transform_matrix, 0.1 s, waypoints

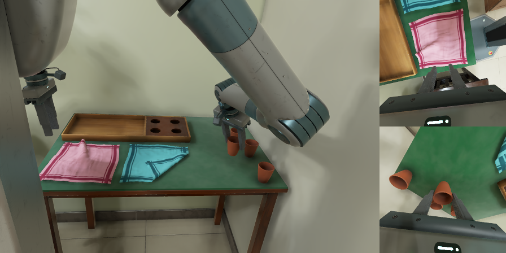R 432 -630 93, 23 -35 -91, 84 55 0, 57. L 500 39 133, -2 -11 -99, -98 18 0, 40. Base. Camera -385 -221 591, 86 -23 -45, -21 -97 9
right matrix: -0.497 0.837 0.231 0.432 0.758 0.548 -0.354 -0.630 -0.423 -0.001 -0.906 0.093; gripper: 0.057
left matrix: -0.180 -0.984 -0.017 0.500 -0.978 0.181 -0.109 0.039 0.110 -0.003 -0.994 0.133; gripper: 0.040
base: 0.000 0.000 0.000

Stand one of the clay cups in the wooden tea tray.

right matrix: -0.508 0.830 0.230 0.513 0.753 0.557 -0.350 -0.566 -0.418 -0.005 -0.908 0.112; gripper: 0.053
left matrix: -0.180 -0.984 -0.017 0.501 -0.977 0.181 -0.109 0.039 0.110 -0.003 -0.994 0.132
